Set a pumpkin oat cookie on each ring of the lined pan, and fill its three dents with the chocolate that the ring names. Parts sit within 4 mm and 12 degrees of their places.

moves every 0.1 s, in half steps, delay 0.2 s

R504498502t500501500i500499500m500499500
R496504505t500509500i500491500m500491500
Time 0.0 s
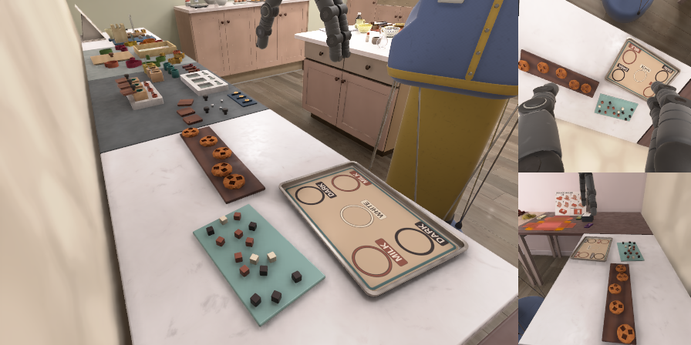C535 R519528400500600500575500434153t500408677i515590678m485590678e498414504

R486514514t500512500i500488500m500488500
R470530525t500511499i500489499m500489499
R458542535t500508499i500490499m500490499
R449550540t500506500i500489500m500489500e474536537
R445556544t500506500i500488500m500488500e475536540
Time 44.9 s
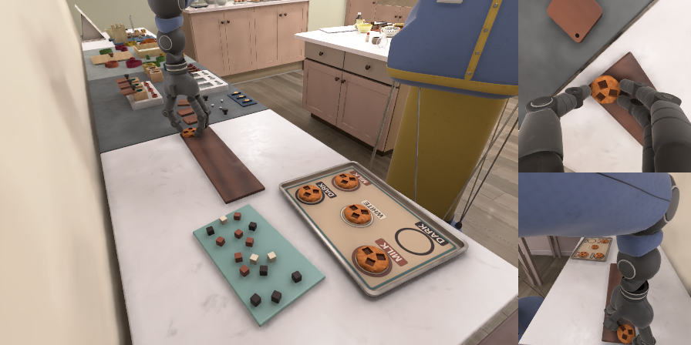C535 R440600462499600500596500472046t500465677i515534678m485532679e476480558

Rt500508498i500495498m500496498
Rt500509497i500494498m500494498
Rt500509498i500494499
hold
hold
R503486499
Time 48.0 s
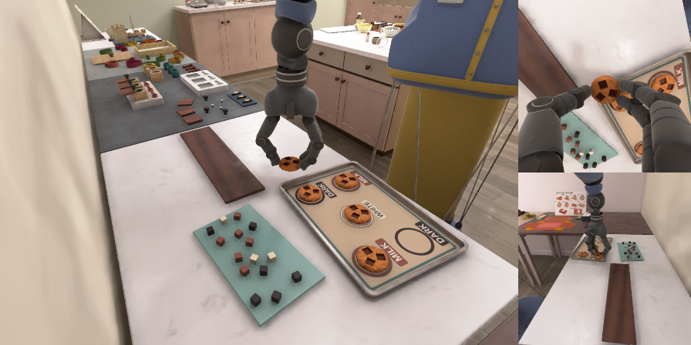C535 R519590389500600500599500490044t500466676i515533678m485532678e479465479

R582498426498494499500
R582498428498496499500e536506411
R580498427500496500500e542502409
R583496424500494500500e546504409
R583498424498494499500e546510415
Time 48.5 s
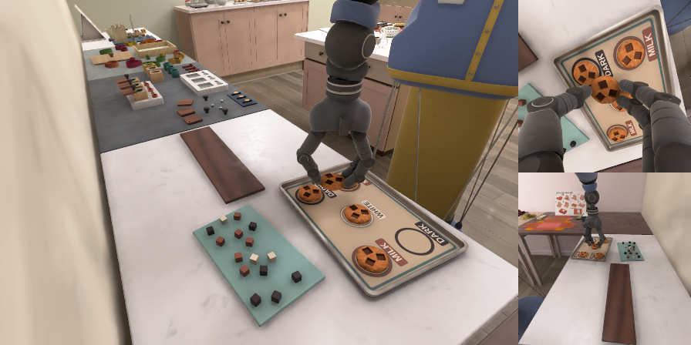C535 R540589370500600500600500494044t500466676i515533678m485532678e490465454

R582498428498496499500e549510418
R582498428498496499500e553510418
R579502429500494500500e557510420
R566514439500494500500
R551528456497496501500
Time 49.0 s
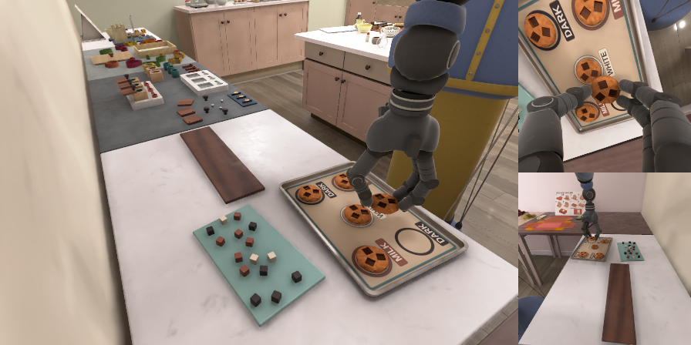C535 R561590351500600500600500499044t500466676i515533678m485532678e504467431

R529532477497496501500
R512528492498496499500
R505516498
hold
hold
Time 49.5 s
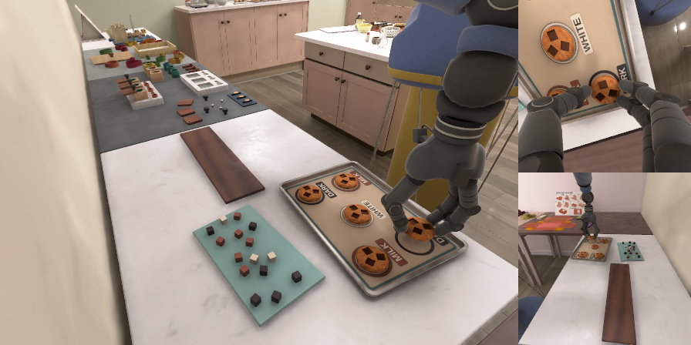C535 R570597343500600500600500503044t500466676i515533678m485532678e510472424

hold
hold
hold
R499498502
hold
hold
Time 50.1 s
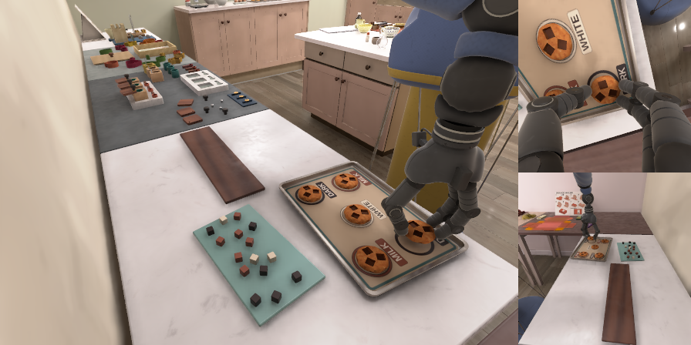C535 R570597343500600500600500503044t500466676i515533678m485532678e510472424

hold
R501506498
R500514496
R500518496
R502516496
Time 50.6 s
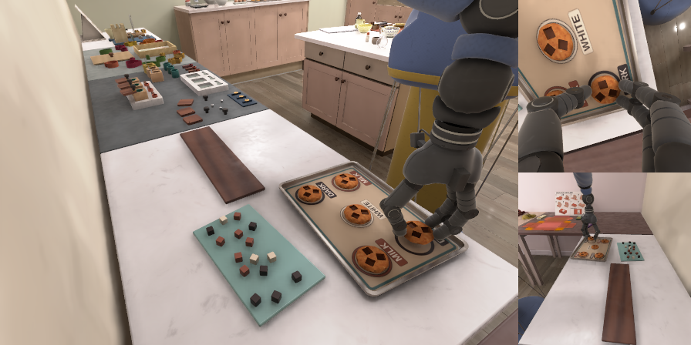C535 R569599343500600500600500503044t500466676i515533678m485532678e509473423

R503510499
R502506501
hold
hold
hold
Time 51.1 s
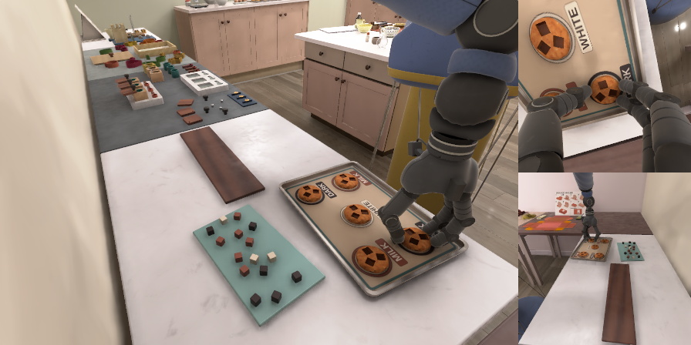C535 R569601342500600500600500503044t500466676i515533678m485532678e509475423

Rt500506499i500495499m500496499
Rt500502500i500498500m500499500
Rt500499500i500501500m500501500
Rt500498500i500502500m500502500
Rt500497500i500503500m500502500
Rt500498500i500502500m500502500
R504496500
R504486500
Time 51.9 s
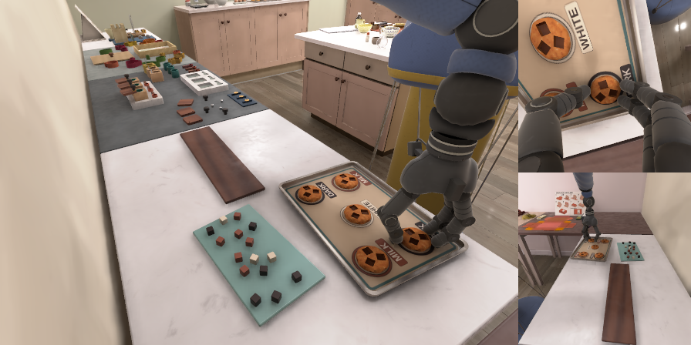C535 R569601342500600500600500503049t500464677i515536678m485535678e509475423

R502474501
R502460501e503474503
R502454501
R504468500m500501500
R502486501
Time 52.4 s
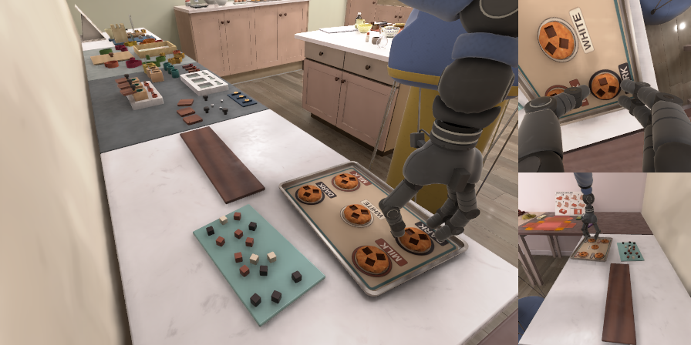C535 R569596342500600500600500503051t500463677i515536678m485535678e509472424

Rt500499500
hold
hold
Rt500492503i500508502m500508502
Rt500474505i500522504m500522504
Rt500456502i500540502m500540502
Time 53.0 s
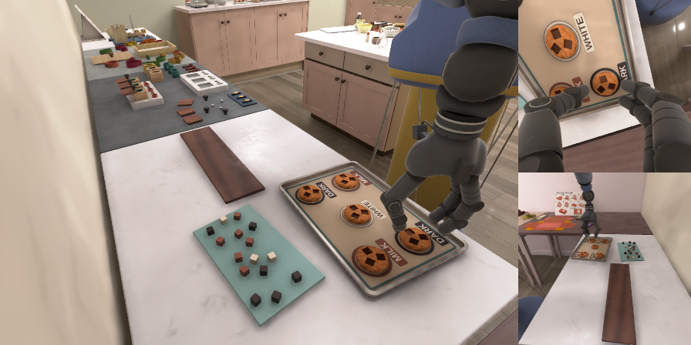C535 R569593342500600500600500503052t500462677i515537678m485536678e510469424

Rt500457497i500540499m500540499
Rt500474496i500527497m500527497
Rt500487496i500517496m500517496
Rt500493498
hold
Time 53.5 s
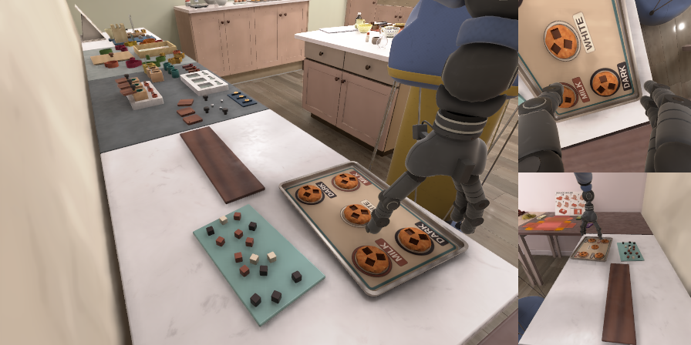C535 R569593342500600500600500503149t500412678i515583680m485583680e510469424

R502496501t500504500i500497500m500496500
R491488501500496500500t500513500i500488500m500488500
R478478500500490500500t500512500i500488500m500488500
R463478500499484502500t500510499i500490499m500489499
R454484501499480502500t500507500i500489500m500489500
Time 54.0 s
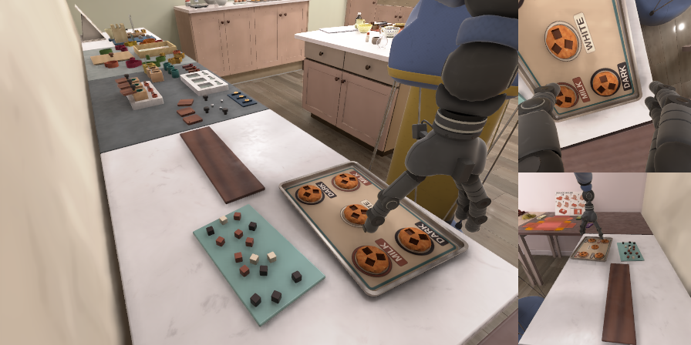C535 R568592342500600500600500505142t500417677i515581679m485580679e509468426

R450492501500478500500t500507500i500489500m500488500
R450496501500478500500t500506500i500488500m500488500
R450498501500478500500t500507500i500489500m500488500
R449498503500478500500t500508500i500488500m500488500e488490519
R450498501500478500500t500508500i500488500m500488500
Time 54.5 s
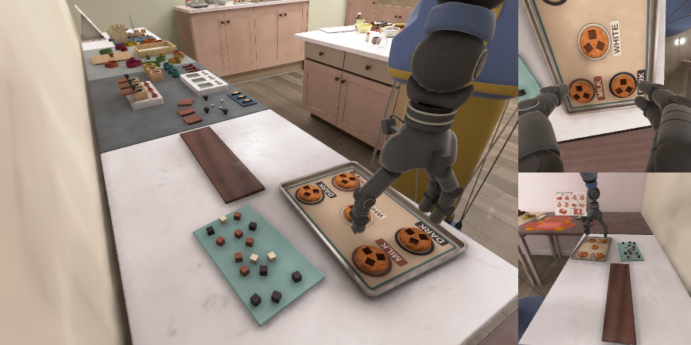C535 R556589342500600500598500522115t500427677i515566678m485564678e505465430

R448496500499480502500t500509500i500488500m500488498
R448496500499480502500t500509500i500488495m500488493
R450496501499478502500t500510500i500488489m500488487
R450498501500478500500t500510500i500487483m500488485
R450498501500478500500t500509499i500489487m500489489
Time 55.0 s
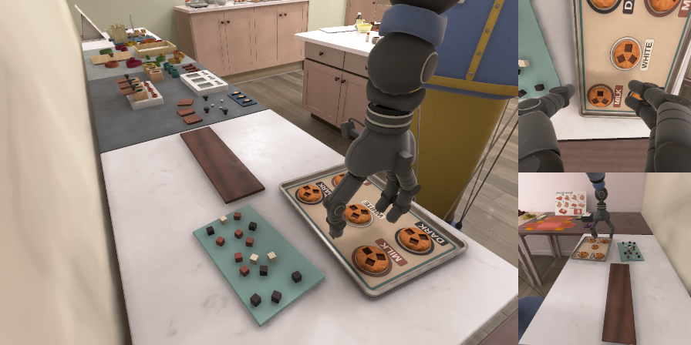C535 R541589342500600500591500542080t500441677i515545675m485543673e502462436

R450498501499478502500t500511492i500490493m500490495
R450498501499480502500t500512486i500490498m500491498
R449498503499480502500t500512484i500487500m500487500
R450496501500478500500t500511489i500488500m500489500e497494507
R450496501500478500500t500509495i500495500m500495500e500490504
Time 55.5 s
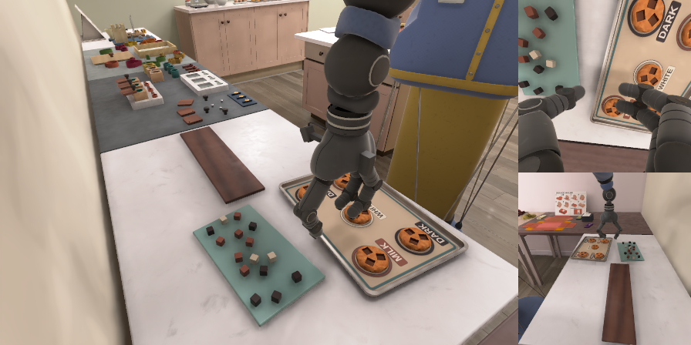C535 R527590342500600500581500559044t500460667i515527660m485526660e499461440

R450496501499478502500t500507499i500496500m500496500e498496504
R449496503499478502500t500505500e496500505
R450498501500478500500t500505500m500498500
R448498500500480500500t500507500
R450498501499480502500t500507500
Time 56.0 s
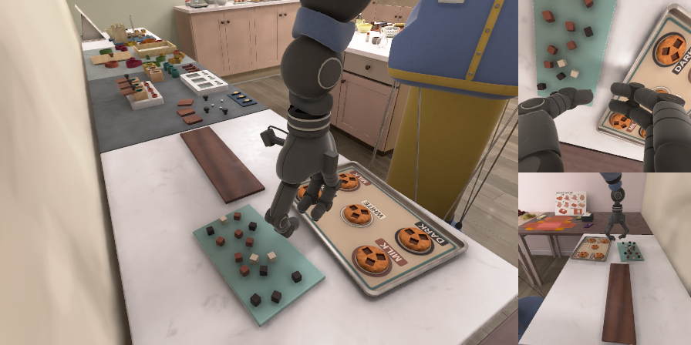C535 R513589343500600500567500574023t500472659i515517661m485517661e499458442

R450498501499478502500t500506500
R450500501499478502500t500501499i500499499m500499499
R452506502499478502500t500501499i500498499m500498499e494520500
R456514501499478502500t500502500i500500499m500500499e488534502
R469524502500482500500m500501500e491538496
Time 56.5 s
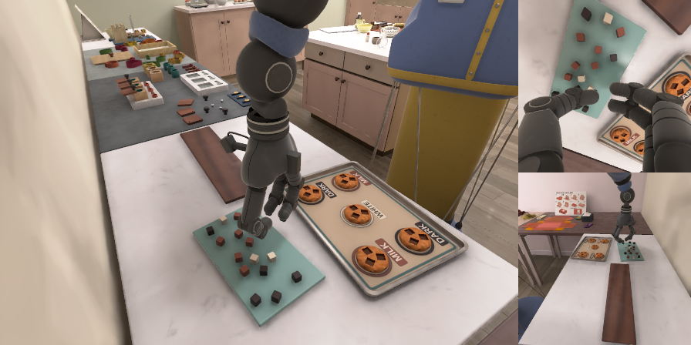C535 R501590342500600500553500585014t500480659i515517660m485516660e498458443

R485524500500486500500i500501500e497528492
R498512499
hold
hold
hold
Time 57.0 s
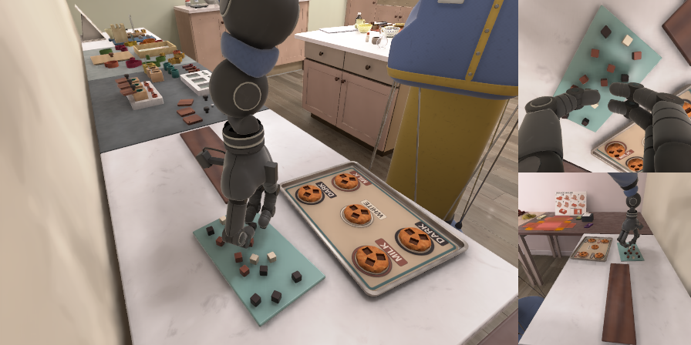C535 R493595343500600500540500591012t500482659i515516660m485516660e496463444

R501522498500504500500
R500544496500510500500
R499542497
R499520497
R502508501
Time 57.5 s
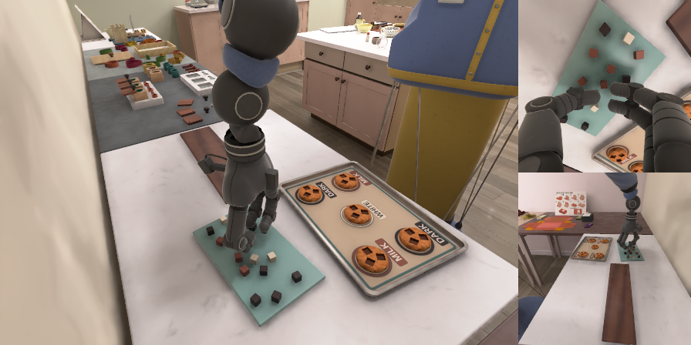C535 R493601342500600500544500590012t500482659i515516660m485516660e496469442

R504504502
R504500500
hold
Rt500505500i500496500m500495500
hold
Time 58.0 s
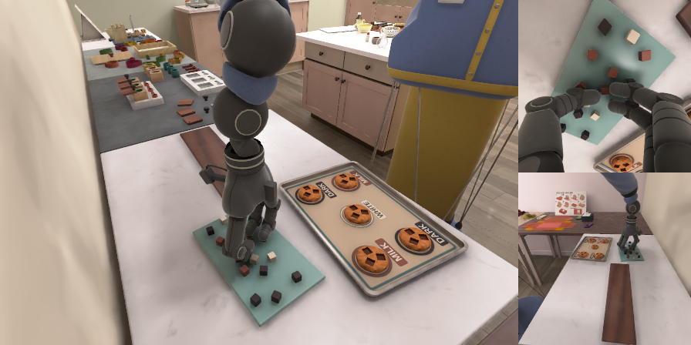C535 R493603342500600500544500590012t500482659i515516660m485516660e496470442

Rt500505500i500496501m500495500
Rt500499500i500500501m500495500
Rm500495500
Rt500500499i500499499m500501500
Rt500503499i500497499m500500499
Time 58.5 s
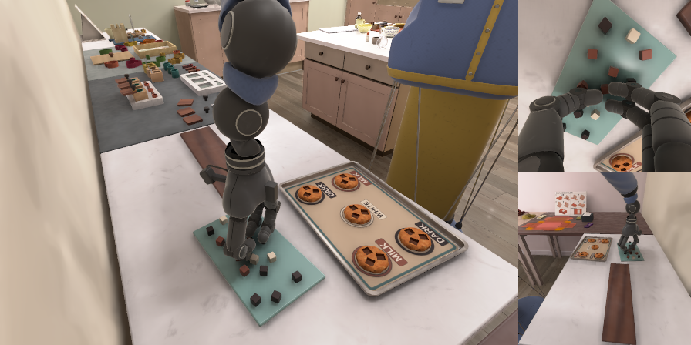C535 R493603342500600500544500590005t500485659i515514661m485510660e496470442

Rt500504499i500497499m500500499
R502498501t500504498
Ri500496498
Rt500503498
hold
